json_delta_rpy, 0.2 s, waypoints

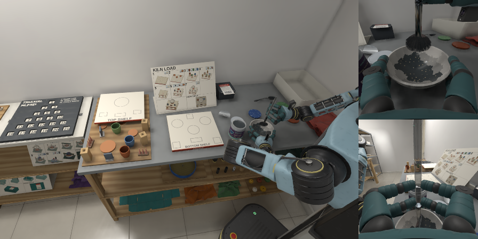R 400 -200 182, 62 79 1, 79 -62 0, 4, tips 19 -10 108, 19 10 108, -19 10 108, -19 -10 108. L 375 -194 51, 61 -77 -21, -78 -62 0, 112, tips 19 66 131, 19 -66 131, -19 -66 131, -19 66 131. Base. Camera 102 667 918, 53 -45 -72, -63 -78 2

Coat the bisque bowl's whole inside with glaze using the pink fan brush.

{"right": {"position": {"x": 0.0, "y": -0.3, "z": -0.1}, "grip": 0.00, "thumb": {"thumb_x": 0.0, "thumb_y": 5.8, "thumb_z": -3.7}, "index": {"index_x": 0.0, "index_y": -8.9, "index_z": -6.6}, "middle": {"middle_x": 0.0, "middle_y": -8.2, "middle_z": -5.4}, "ring": {"ring_x": 0.0, "ring_y": 8.4, "ring_z": -6.2}}, "left": {"position": {"x": -0.2, "y": 0.2, "z": -2.0}, "rotation": {"roll": 0.2, "pitch": 0.2, "yaw": -0.1}, "thumb": {"thumb_x": -1.0, "thumb_y": -0.3, "thumb_z": -0.2}, "index": {"index_x": 0.0, "index_y": -0.1, "index_z": 0.1}, "middle": {"middle_x": 0.0, "middle_y": -0.9, "middle_z": -0.4}, "ring": {"ring_x": 0.0, "ring_y": 0.8, "ring_z": 0.0}}}
